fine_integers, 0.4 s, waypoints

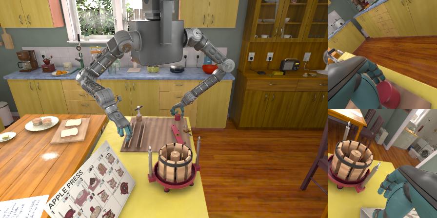R 393 -397 1122, 1 1 -100, 94 34 1, 36, tips 15 21 124, 24 72 126, 6 73 125, -10 40 66. L -17 183 909, 0 0 -100, 86 50 0, 64, tips 15 -7 124, 24 -86 126, 6 -86 125, -10 -40 66. Base. Camera 1245 -629 1692, -79 43 -44, 47 88 0
39282,-39721,112164,-18089,-25671,-164,3595,1501,2148,12446,2383,7213,12556,599,7273,12522,-991,4022,6645,-1733,18279,90868,-15613,-27208,-4,6378,1513,-735,12428,2393,-8609,12558,601,-8617,12538,-993,-4030,6608,0,0,0

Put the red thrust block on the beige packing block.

39289,-39713,112170,-18086,-25670,-173,3604,1498,2097,12454,2380,7147,12509,597,7227,12530,-993,4052,6641,-1770,18270,90068,-15608,-27213,8,6413,1520,-704,12428,2390,-8627,12558,597,-8635,12540,-1046,-4082,6569,1,5,4
